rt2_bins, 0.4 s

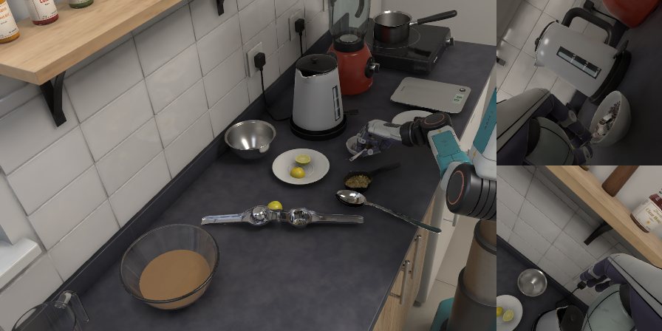R 445 78 528, 0 0 -100, 100 0 0, 93, tips 15 -10 122, 21 103 119, 4 105 123, -13 105 119, -28 102 98. L 388 48 45, 53 22 -82, -84 27 -47, 1, tips 15 -38 122, 24 -54 121, 6 -54 123, -8 -29 64, -17 -31 57. Camera 7 1101 894, 47 -63 -62, -85 -52 -11

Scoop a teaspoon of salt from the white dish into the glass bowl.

0 128 128 128 128 128 128 0 128 128 128 128 128 128 128 128 128 128 128 128 128 128 128 128 123 128 135 164 151 255 128 128 128 128 128 128 128 129 128 128 128 128 128 128 128
